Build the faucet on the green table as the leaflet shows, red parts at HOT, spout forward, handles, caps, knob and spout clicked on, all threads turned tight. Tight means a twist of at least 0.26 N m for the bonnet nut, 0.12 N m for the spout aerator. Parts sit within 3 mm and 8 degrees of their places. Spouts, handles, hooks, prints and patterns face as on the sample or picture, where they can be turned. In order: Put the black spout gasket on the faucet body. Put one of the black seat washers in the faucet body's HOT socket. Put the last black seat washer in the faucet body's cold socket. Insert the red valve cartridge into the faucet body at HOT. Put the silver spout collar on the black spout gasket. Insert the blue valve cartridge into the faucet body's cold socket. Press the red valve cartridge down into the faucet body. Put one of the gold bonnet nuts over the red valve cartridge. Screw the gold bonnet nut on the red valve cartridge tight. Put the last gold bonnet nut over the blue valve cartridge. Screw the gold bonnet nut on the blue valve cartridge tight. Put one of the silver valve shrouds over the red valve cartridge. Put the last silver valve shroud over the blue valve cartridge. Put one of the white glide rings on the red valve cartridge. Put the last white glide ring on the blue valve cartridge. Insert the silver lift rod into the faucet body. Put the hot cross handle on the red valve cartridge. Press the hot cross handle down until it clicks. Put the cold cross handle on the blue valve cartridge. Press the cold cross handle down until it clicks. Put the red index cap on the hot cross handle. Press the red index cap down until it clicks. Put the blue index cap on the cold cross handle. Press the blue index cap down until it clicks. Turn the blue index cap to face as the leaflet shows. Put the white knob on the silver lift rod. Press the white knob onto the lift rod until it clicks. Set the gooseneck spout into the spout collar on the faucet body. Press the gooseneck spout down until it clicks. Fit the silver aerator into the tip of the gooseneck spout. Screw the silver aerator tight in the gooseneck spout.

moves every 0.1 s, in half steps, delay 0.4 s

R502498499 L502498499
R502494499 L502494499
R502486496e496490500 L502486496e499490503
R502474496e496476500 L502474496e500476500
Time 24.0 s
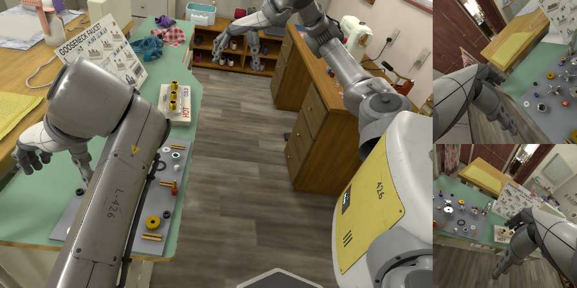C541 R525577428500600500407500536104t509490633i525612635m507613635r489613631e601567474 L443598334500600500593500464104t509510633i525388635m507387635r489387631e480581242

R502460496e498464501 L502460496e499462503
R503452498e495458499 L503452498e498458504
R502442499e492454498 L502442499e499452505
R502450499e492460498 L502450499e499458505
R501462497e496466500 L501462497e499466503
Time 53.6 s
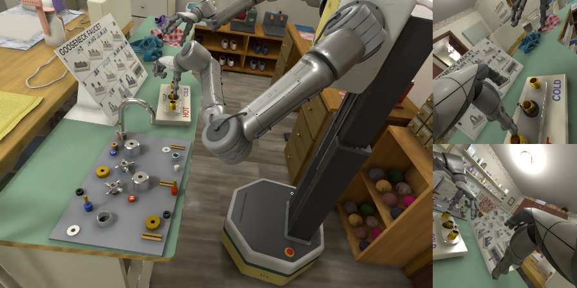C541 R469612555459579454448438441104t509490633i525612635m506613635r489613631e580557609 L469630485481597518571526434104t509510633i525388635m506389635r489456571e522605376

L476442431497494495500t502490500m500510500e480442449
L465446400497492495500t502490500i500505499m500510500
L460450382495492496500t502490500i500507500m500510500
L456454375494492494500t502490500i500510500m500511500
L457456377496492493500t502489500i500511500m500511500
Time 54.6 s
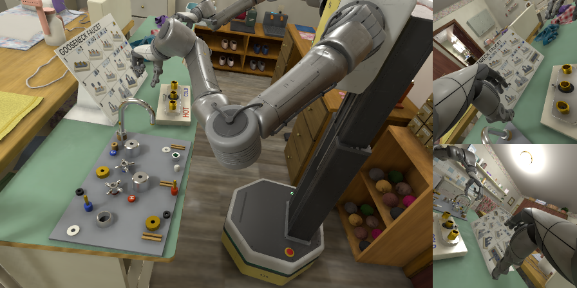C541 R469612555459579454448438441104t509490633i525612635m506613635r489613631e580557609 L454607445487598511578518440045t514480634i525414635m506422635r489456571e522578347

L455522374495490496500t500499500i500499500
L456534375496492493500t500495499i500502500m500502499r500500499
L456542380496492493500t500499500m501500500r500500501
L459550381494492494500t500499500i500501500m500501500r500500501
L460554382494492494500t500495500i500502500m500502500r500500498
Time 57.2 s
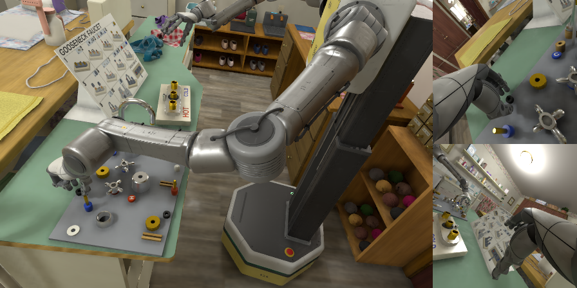C541 R469612555459579454448438441104t509490633i525612635m506613635r489613631e580557609 L424652366500600500589500454030t515472634i525426635m507426635r489456571e529577339

hold
hold
hold
L502496503
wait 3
Lt500497500i500502500m500503500
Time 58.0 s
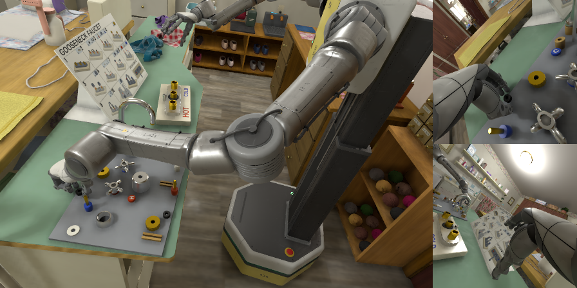C541 R469612555459579454448438441104t509490633i525612635m506613635r489613631e580557609 L424654366500600500589500454030t515472634i525426635m507426635r489456571e529578339

Lt501496500i500504500m500504500
Lt501496500m500504500
Lt501496500i500504500m500504500
Li500504500m500504500
Lt500497500i500504500m500504500
Lt500497500i500504500m500504500
Lt500497500i500504500m500504500
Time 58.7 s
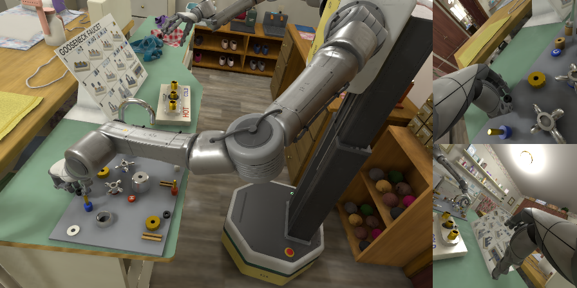C541 R469612555459579454448438441104t509490633i525612635m506613635r489613631e580557609 L424654366500600500589500454023t515469634i525430635m507430635r489456571e529578339

Lt500501500i500504500m500499500
Lt500499500i501500500m500501500
Lt501494499i500501500m500503499r500500499
Lm500503499r500500497
Li499502499m500503499
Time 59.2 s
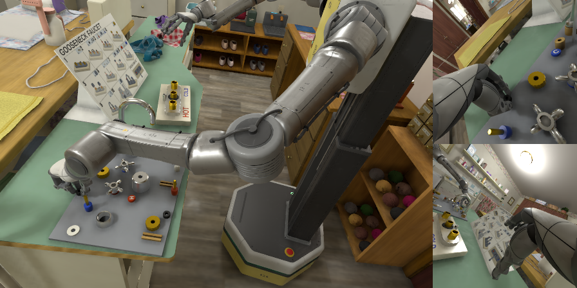C541 R469612555459579454448438441104t509490633i525612635m506613635r489613631e580557609 L424654366500600500589500454014t516466634i526436635m507435635r489456571e529578339

Li499503499r500500497
Lr500499497
hold
hold
L503474501e494484497
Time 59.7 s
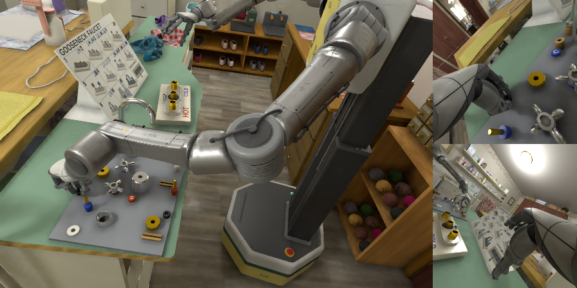C541 R469612555459579454448438441104t509490633i525612635m506613635r489613631e580557609 L424654366500600500589500454013t516465634i526436636m507435635r489456569e529578339

L503448501e496470489
L504422502t501494498r500500499e497460483
L506406506
L515392526m500503499r500500499
L528392553t500494499m500504499r500500499
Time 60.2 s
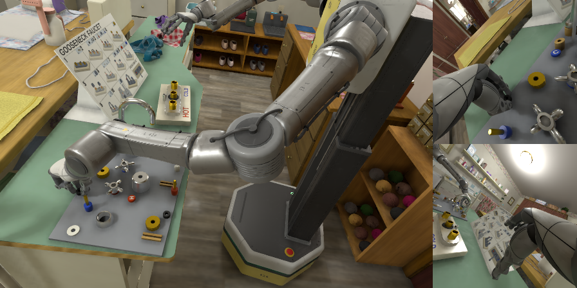C541 R469612555459579454448438441104t509490633i525612635m506613635r489613631e580557609 L424652366500600500589500454013t516465634i525436636m507436635r489455566e529577339

L542410580i499504499r500499499
L553428599r500499499
L555436607i500503499
L556440609502502499500
L558446612
